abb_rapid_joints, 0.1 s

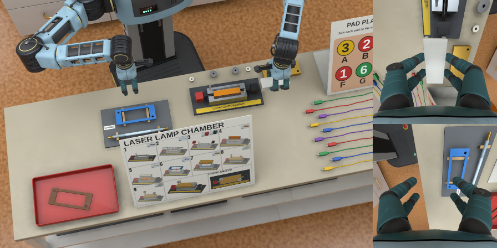R joints 101 62 -79 129 -73 102 -99, 351 -199 938, 0 0 -100, 98 -21 0, 66, tips 19 -41 131, 19 41 131, -19 41 131, -19 -41 131. L joints 98 51 -86 85 -86 100 -157, 528 283 913, 0 -1 -100, -98 20 0, 33, tips 18 25 131, 19 -25 131, -19 -24 131, -19 25 131. Torso joints 562. Base. Camera 1239 -310 2625, -36 13 -92, 36 93 -1
T_ROB_R: MoveAbsJ [101.0,62.3,-78.9,129.2,-72.7,102.4,-98.6], vmax, fine, tool0;
T_ROB_R: g_MoveTo 66.0;
T_ROB_R: Set_thumb [18.6,-41.2,130.9];
T_ROB_R: Set_index [18.6,41.0,131.2];
T_ROB_R: Set_middle [-18.6,41.1,131.2];
T_ROB_R: Set_ring [-18.6,-41.2,131.2];
T_ROB_L: MoveAbsJ [97.6,50.8,-85.8,84.9,-85.7,100.1,-156.9], vmax, fine, tool0;
T_ROB_L: g_MoveTo 33.2;
T_ROB_L: Set_thumb [18.4,24.9,130.6];
T_ROB_L: Set_index [18.6,-24.5,130.9];
T_ROB_L: Set_middle [-18.6,-24.5,130.6];
T_ROB_L: Set_ring [-18.6,24.9,130.7];
Set_torso [561.8];
Set_base [0.0,0.0,0.0];

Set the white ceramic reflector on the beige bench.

T_ROB_R: g_MoveTo 66.5;
T_ROB_R: Set_thumb [18.6,-41.9,130.9];
T_ROB_R: Set_index [18.6,41.2,131.2];
T_ROB_R: Set_middle [-18.6,41.3,131.2];
T_ROB_R: Set_ring [-18.6,-41.9,131.2];
T_ROB_L: MoveAbsJ [92.4,53.1,-87.7,84.6,-89.1,94.0,-159.8], vmax, fine, tool0;
T_ROB_L: g_MoveTo 18.3;
T_ROB_L: Set_thumb [18.4,15.6,128.2];
T_ROB_L: Set_index [18.6,-8.9,126.3];
T_ROB_L: Set_middle [-18.6,-9.3,125.9];
T_ROB_L: Set_ring [-18.6,9.8,126.2];
Set_base [0.1,0.1,0.0];
